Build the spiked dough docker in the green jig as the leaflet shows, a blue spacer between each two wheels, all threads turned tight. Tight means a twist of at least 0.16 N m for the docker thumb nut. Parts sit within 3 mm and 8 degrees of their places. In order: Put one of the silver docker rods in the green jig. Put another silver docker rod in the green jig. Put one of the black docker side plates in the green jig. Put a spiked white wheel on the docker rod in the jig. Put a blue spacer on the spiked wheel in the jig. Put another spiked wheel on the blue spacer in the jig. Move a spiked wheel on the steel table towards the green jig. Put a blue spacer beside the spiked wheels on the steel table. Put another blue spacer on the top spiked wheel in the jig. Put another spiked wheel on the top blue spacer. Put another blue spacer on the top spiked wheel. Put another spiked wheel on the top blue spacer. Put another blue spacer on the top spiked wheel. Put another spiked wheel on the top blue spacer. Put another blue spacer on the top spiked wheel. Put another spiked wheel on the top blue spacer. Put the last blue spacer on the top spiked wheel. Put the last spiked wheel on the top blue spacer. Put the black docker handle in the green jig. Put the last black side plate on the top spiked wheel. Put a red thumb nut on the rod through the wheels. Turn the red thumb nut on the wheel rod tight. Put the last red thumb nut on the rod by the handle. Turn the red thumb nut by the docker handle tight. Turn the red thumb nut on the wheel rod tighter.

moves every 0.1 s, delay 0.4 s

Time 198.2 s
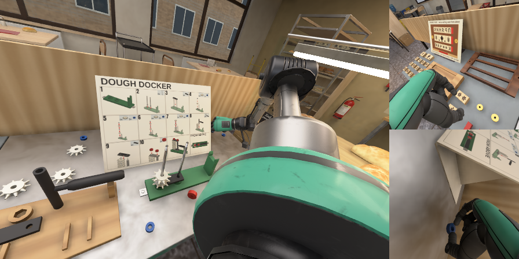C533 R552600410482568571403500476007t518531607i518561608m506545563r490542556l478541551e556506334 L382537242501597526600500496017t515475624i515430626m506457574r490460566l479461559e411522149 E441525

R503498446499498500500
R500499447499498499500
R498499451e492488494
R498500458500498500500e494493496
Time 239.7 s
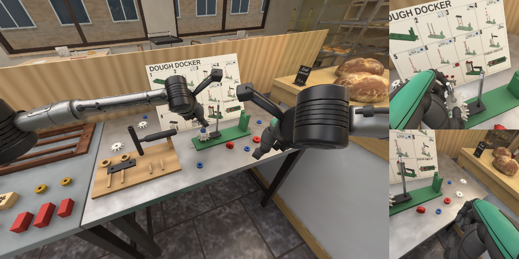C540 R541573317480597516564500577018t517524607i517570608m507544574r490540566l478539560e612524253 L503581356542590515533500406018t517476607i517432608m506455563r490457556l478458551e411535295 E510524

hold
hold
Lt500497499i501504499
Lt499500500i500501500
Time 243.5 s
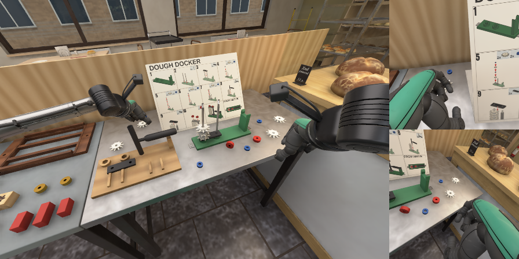C540 R554572314480597516564500577018t517524607i517570608m507544574r490540566l478539560e619526240 L444583374539587529559500419018t517476606i517430607m506456575r490460566l479461560e385536273 E510524

L480516545502492499500e528506524
L484519535502494499500
L491523520501497500500
L496522508
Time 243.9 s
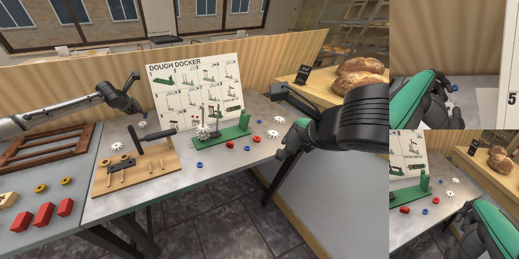C540 R554572314480597517564500577018t517524607i517570608m507544574r490540566l478539560e619526240 L434588394538586533567499425018t517476606i517430608m506456575r490460566l479461560e394539283 E510524

hold
L501502500
hold
hold
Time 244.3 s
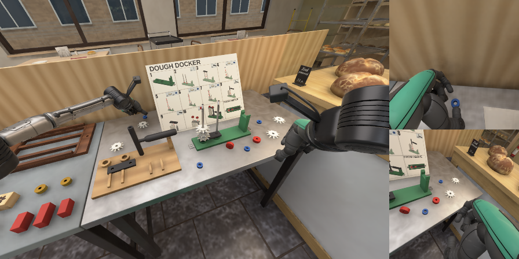C540 R554573315480597516564500577018t517524607i517570608m507544574r490540566l478539560e619526241 L429598404537586536570499429018t517476606i517430608m506456575r490460566l479461560e402543289 E510524

L499508504
L497516507
L497519506
L499515502
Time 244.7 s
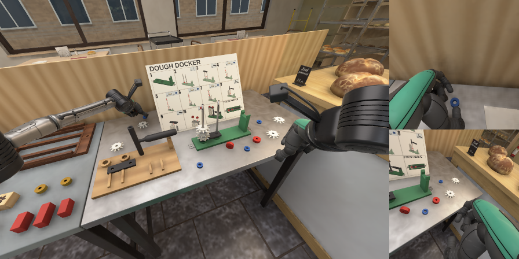C540 R554573315480597516564500577018t517524607i517570608m507544574r490540566l478539560e619526241 L429598405536586536570500429018t517476606i517430608m506456575r490460566l479461560e402543289 E510524

L500508500
hold
hold
hold
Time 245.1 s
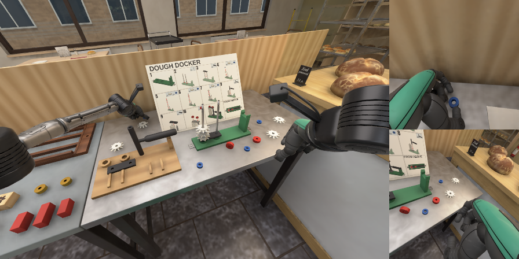C540 R554573315480597516564500577018t517524607i517570608m507544574r490540566l478539560e619526240 L428605407537586536570500429018t517476606i517430608m506456575r490460566l479461560e405546291 E510524

L500500500
L500501500
hold
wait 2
Lt501494500i501506500
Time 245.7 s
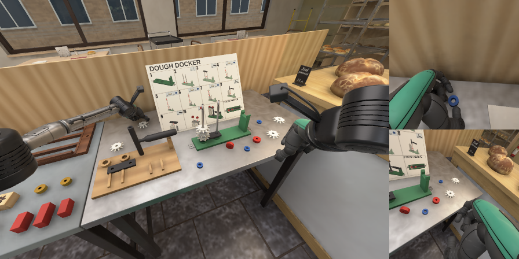C540 R554573315480597516564500577018t517524607i517570608m507544574r490540566l478539560e619526241 L428606407536586536570500429018t517476606i517430608m506456575r490460566l479461560e406547291 E510524

Lt501489500i501511500
Lt500498499i500501499m500500499r500500499
Lt500498498i500502498m500500497r500500497l500500498
Lt500497498i500503498l501500497
Li501504499m500500497r500500497
Lt501496499i501504499m500500497r500500497l501500497
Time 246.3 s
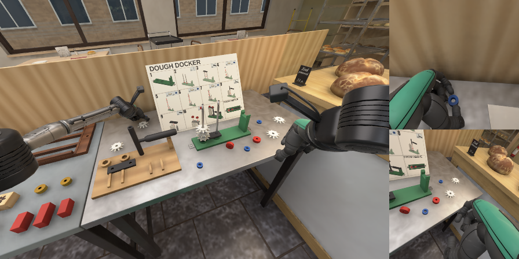C540 R554573315480597516564500577018t517524607i517570608m507544574r490540566l478539560e619526241 L428606407536586536570500429008t518470607i518437608m506456575r490460566l479461560e406547291 E510524

Lt501496499m500500497r500500497
L500494500i500504499m500500497r500500497l500500498
L500485499t500495499i500505499m500500497r500500497l500500498
L504478493t500495498m500500497l500499498
